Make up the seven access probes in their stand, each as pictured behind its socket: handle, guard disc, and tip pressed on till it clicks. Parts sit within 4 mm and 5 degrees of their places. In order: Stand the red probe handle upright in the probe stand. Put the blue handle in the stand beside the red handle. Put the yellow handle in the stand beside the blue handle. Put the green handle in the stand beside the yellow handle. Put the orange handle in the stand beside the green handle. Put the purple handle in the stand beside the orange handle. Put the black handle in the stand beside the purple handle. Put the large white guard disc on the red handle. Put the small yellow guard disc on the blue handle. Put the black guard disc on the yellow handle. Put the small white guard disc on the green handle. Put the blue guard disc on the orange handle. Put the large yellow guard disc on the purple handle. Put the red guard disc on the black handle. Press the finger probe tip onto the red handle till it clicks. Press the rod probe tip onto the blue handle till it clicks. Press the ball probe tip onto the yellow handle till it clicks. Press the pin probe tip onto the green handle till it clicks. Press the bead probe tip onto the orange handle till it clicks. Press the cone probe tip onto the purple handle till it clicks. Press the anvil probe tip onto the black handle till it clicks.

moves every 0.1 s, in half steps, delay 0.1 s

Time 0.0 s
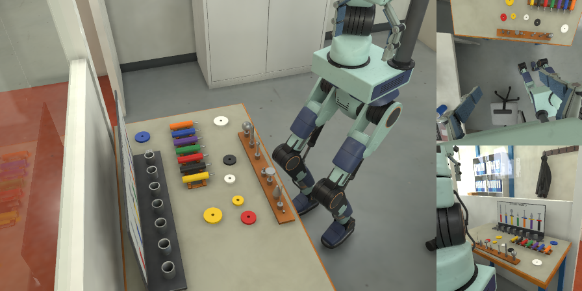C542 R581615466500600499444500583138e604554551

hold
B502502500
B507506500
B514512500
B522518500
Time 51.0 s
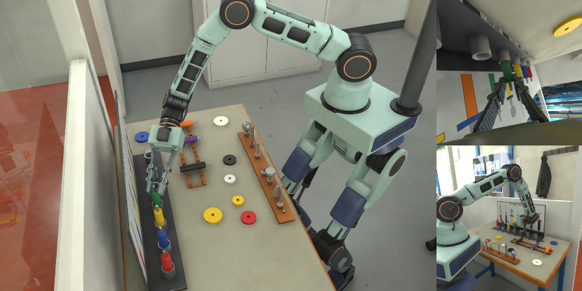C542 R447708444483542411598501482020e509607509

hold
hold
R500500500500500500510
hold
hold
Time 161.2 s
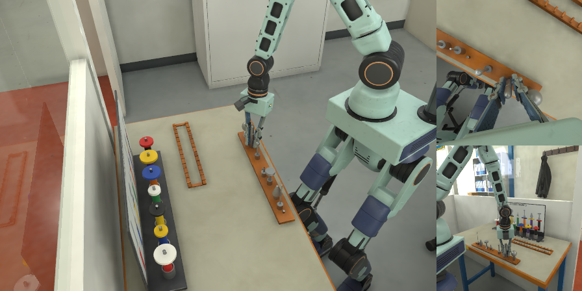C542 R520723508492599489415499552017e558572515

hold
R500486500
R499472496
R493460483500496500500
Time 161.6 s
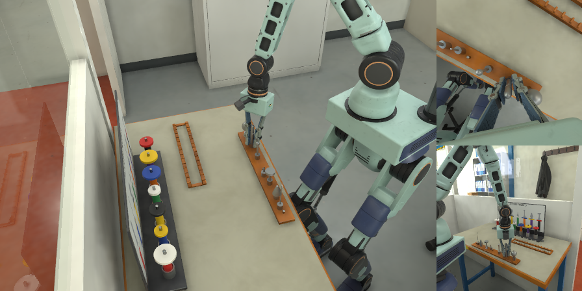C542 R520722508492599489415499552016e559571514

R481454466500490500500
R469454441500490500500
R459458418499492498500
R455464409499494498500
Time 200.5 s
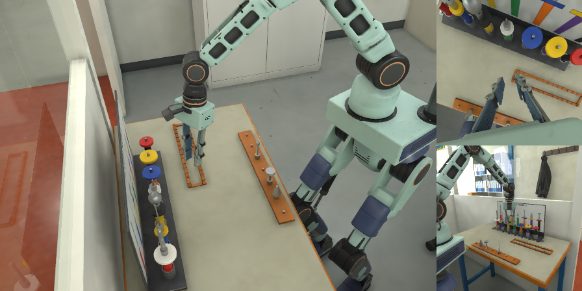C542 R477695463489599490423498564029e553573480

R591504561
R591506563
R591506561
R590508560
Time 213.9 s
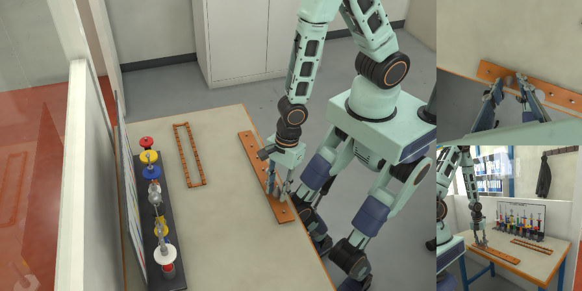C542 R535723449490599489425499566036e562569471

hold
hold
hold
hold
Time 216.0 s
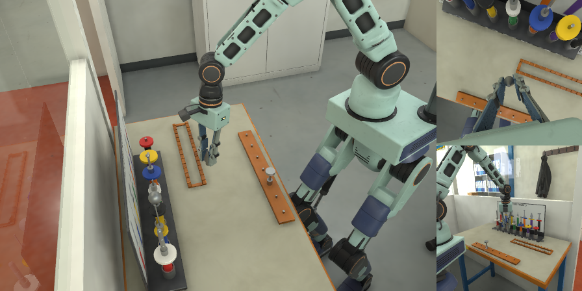C542 R482697464490599490425499566023e556571478

R393482526
R395484525
R397486524
R405490524
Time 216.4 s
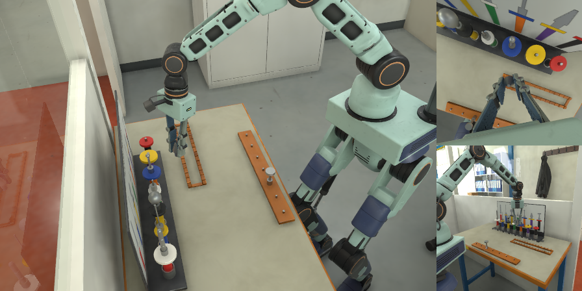C542 R462693469490599490425499566023e543582480

R414494521
R433498515
R453504511
R475510506
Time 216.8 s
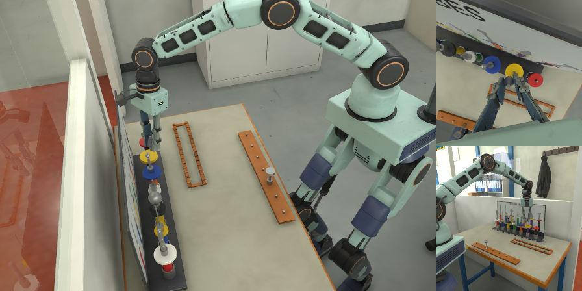C542 R441692474490599490425499566023e532595482

R492516501
R500510500
hold
hold
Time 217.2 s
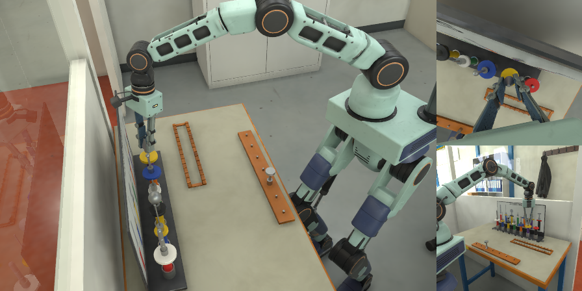C542 R438694475489599490425498566023e530599483

R500500500
hold
R500506500
R500510500
R500514500
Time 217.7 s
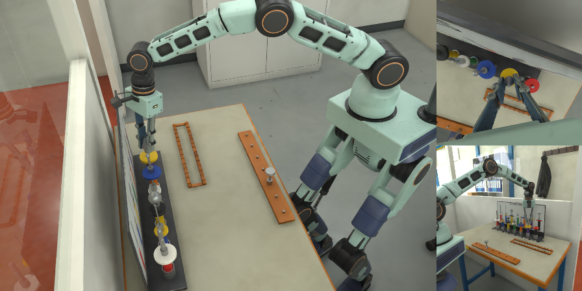C542 R438695475489599490425498566023e530599483

R500516500
R500522500
R500526500
R500528500
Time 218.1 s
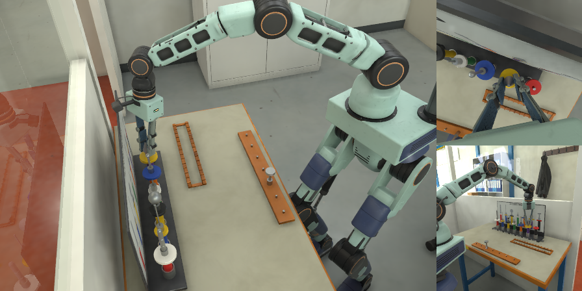C542 R438698475489599490425498566023e529600483

R502530499
R503530501501500497500
hold
R500520500
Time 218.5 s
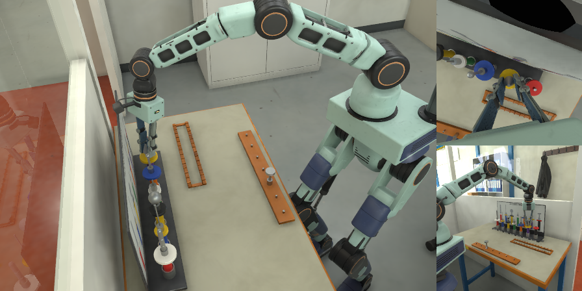C542 R438699475488599490425498566023e528601483

R500510500
R502500499
R503494501
R501492502
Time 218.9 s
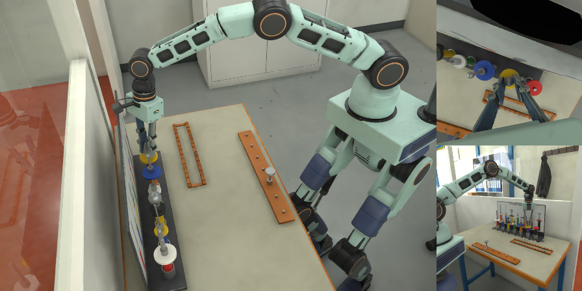C542 R438699475489599490425498566023e529601483

hold
R500498500
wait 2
R500502500
R500506500
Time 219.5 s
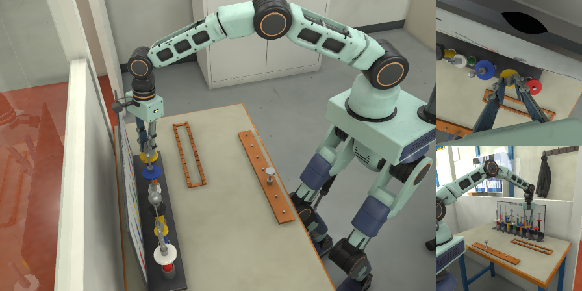C542 R438698475490599490425498566023e529601483

hold
hold
R500500500
hold
R500500500500500500518
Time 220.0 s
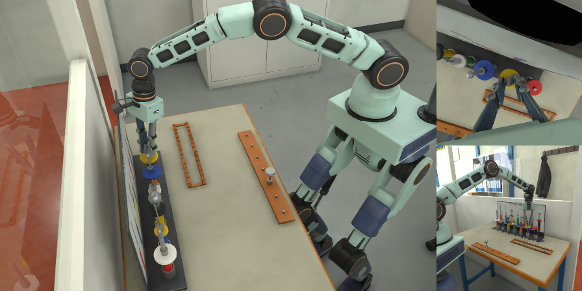C542 R438699475490599490425498566023e528601483

hold
hold
hold
R501500502
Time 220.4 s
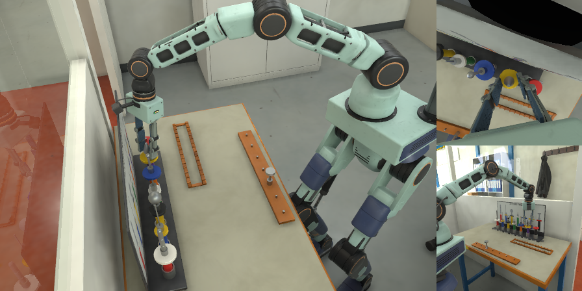C542 R438699475490599490425498566041e528601483

R507494508
R516488516
R525484519
R535484516
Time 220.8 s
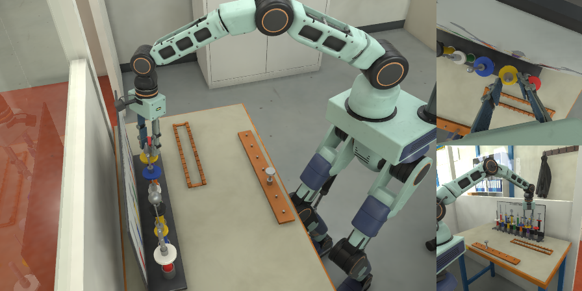C542 R440697477489599490425498566041e530599484

R557488507500502500500
R582494499499504498500
R598496492499506498500
R601498489500506500500
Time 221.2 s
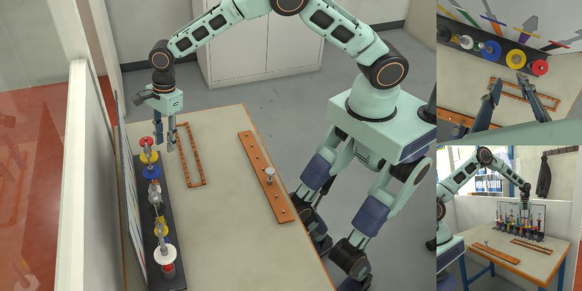C542 R455695478489599490426499567041e538587484

R605502486499504498500
R606504485501504497500
R604506484501504497500
R603506482e560460490
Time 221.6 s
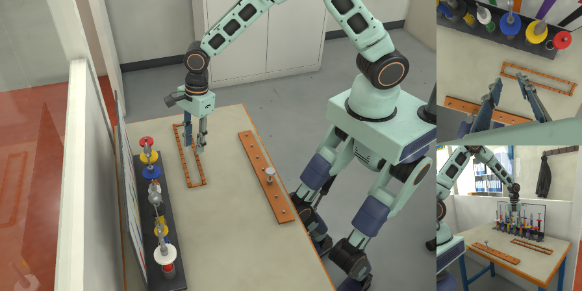C542 R477696475488599491429498570041e552573483

R601508483
R603508482
R603508482
R601512483
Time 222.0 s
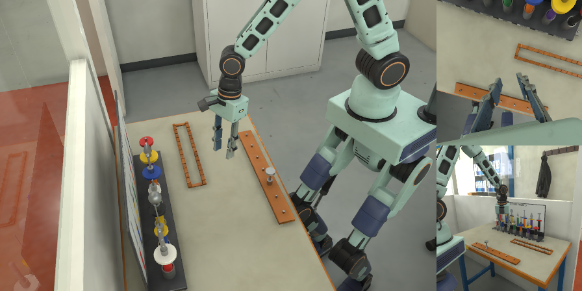C542 R499697471488599491429498571041e565565482

R601514481499498498500
R596514480499496498500
R587518483499496498500
R573520485499494498500
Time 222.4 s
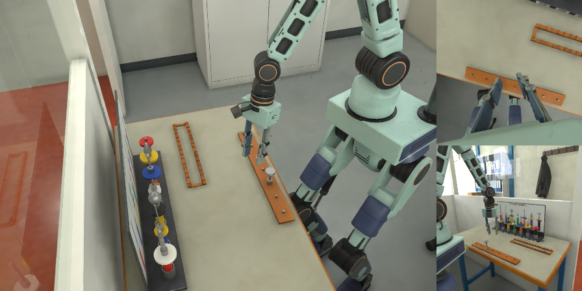C542 R521701466488599490428498569041e577559482

R553522489499494498500
R536522493499494498500
R518522496
R506518498
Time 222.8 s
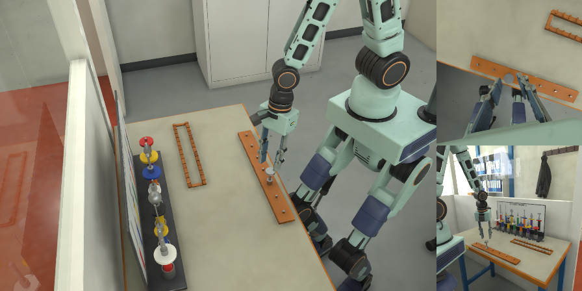C542 R531705464489599489425499566041e579559482

R500510500
hold
hold
hold
R500508500
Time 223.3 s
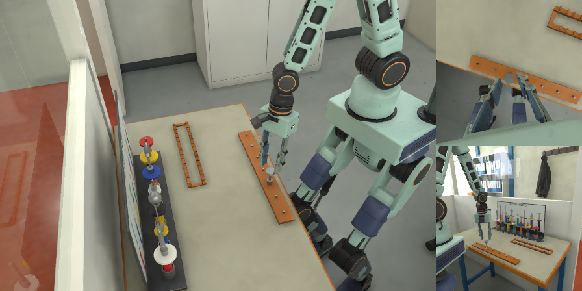C542 R531707464490599489425499566041e576559482

R500518500
R500526500501500497500
R500528500
R500522500
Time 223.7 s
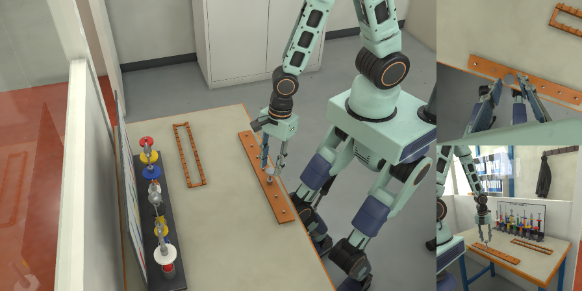C542 R531711464490599490425500566041e572561481

R501512502
R502506499
hold
R500500500
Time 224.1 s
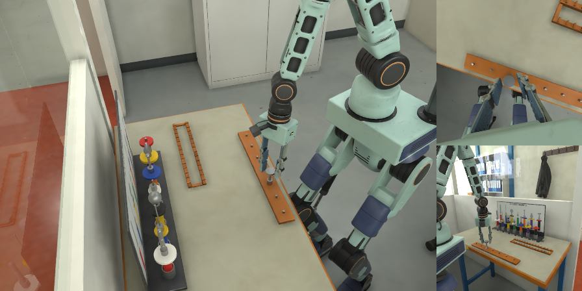C542 R531714464491599490425500566041e569563481

hold
R500500500500500500460
R500500500
hold
hold
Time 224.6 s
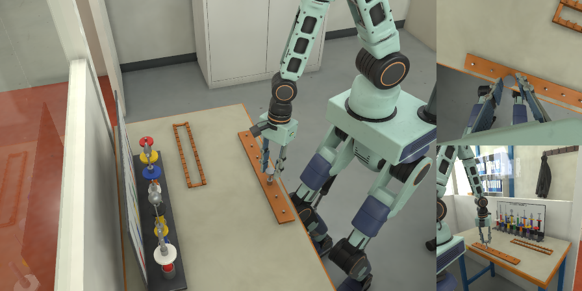C542 R532714464491599490425500566030e569563481

hold
hold
hold
hold
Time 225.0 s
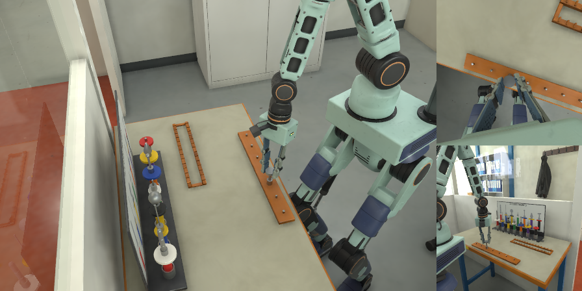C542 R532714464491599490425500566028e569563481

R500486500
R496470501
R481456506
R457446511
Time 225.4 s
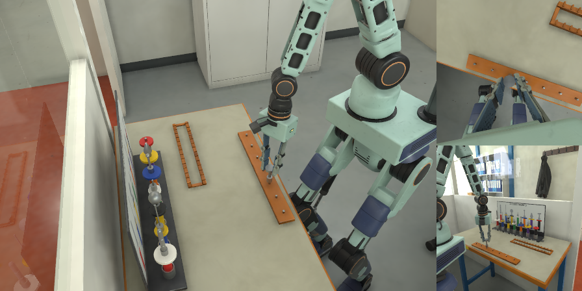C542 R531710464491599490425500566028e572561481

R432448517500500500500
R411452524
R400458528
R398464528501500502500
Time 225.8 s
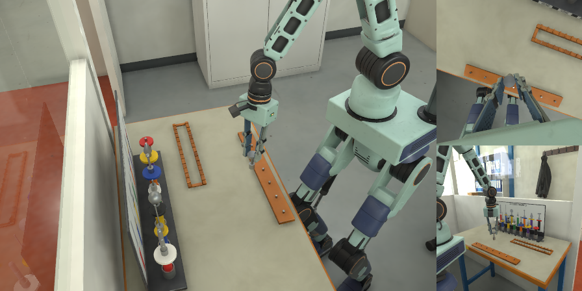C542 R515698469491599490425500566028e576560483

R398470528
R394470529
R394474529
R394476529
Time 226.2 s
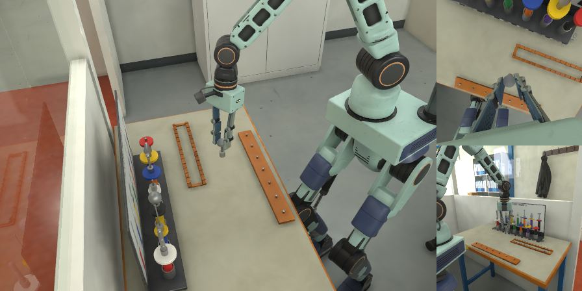C542 R492691476491599490425500566028e566564484

R396478529
R396478529e443540499
R394480529
R391482528
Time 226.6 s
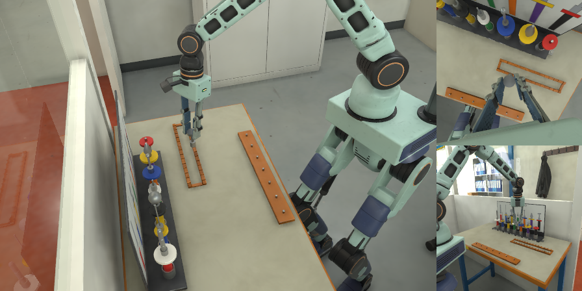C542 R470686482491599490425500566028e554572485

R392484530
R392486530
R403490526
R415492523
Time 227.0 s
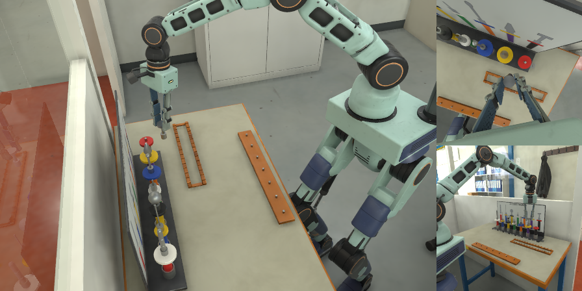C542 R447683489491599490425500566028e539586488

R434498517
R451504511501500504500
R473512507
R490514503
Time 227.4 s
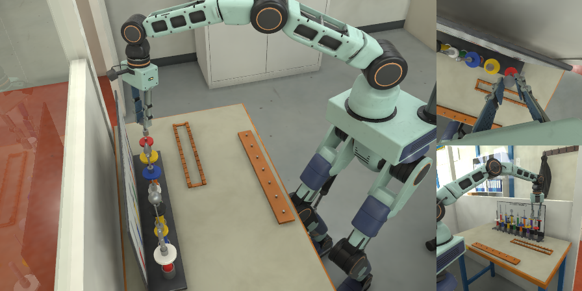C542 R434684493490599491425499566028e528601491

R498510501
R499502498
hold
hold
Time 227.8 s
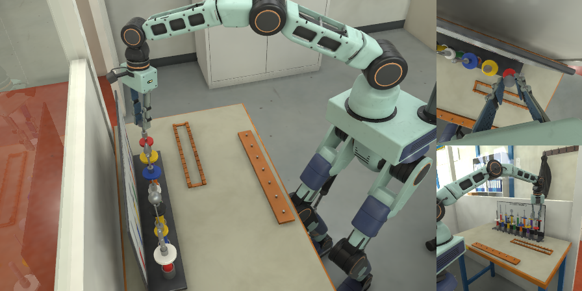C542 R434685493490599491425498566028e527602491

R500500500
R500502500497500499500
R502506499
R500508500
R499510498
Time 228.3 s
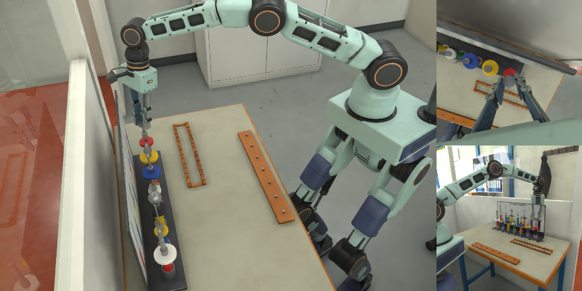C542 R434686493490599490425499566028e527603492

R500514500
R500522500
R500526500
R500530500
